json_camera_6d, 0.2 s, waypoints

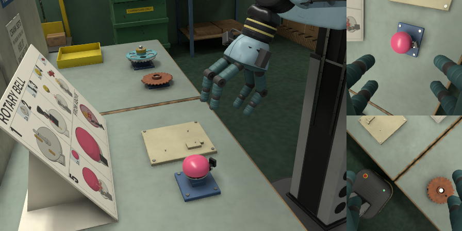R 37 -367 953, -15 98 11, -88 -18 45, 112, tips 19 -66 131, 19 66 131, -19 66 131, -19 -66 131. L 108 -25 634, -34 88 33, 85 14 51, 70, tips 19 43 131, 19 -43 131, -19 -43 131, -19 43 131. Base. Camera 480, -6 -87 -48
{"right": {"position": [0.037, -0.367, 0.953], "rotation": [-0.459, 0.028, -0.888, -0.875, -0.185, 0.447], "gripper": 0.112, "thumb": [0.019, -0.066, 0.131], "index": [0.019, 0.066, 0.131], "middle": [-0.019, 0.066, 0.131], "ring": [-0.019, -0.066, 0.131]}, "left": {"position": [0.108, -0.025, 0.634], "rotation": [-0.407, -0.449, 0.795, 0.849, 0.136, 0.511], "gripper": 0.070, "thumb": [0.019, 0.043, 0.131], "index": [0.019, -0.043, 0.131], "middle": [-0.019, -0.043, 0.131], "ring": [-0.019, 0.043, 0.131]}, "base": [0.000, 0.000, 0.000]}

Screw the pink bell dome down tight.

{"done": true}
